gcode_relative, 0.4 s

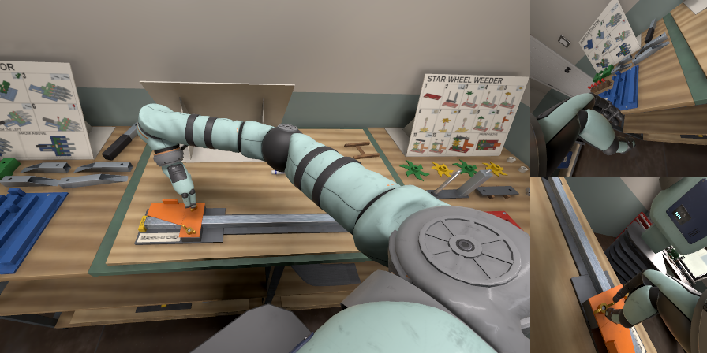R 470 -77 85, 0 1 -100, -100 9 0, 5, tips 13 27 104, 13 53 104, 5 36 62. L 421 327 146, 0 0 -100, -98 -18 0, 32, tips 13 -17 105, 18 -61 106, 3 -62 106. Base. Head -33 44. Camera 115 -44 550, 53 -40 -75, -55 -84 6

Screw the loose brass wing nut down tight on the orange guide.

T1 G91 G1 X-0.7 Y-2.9 Z-15.4 A-0.2 B0.0 C2.3 S10.7
T1 M100 (thumb) -0.2 -3.1 0.6
T1 M100 (index) 0.0 2.8 0.9
T1 M100 (middle) 0.0 0.0 1.4
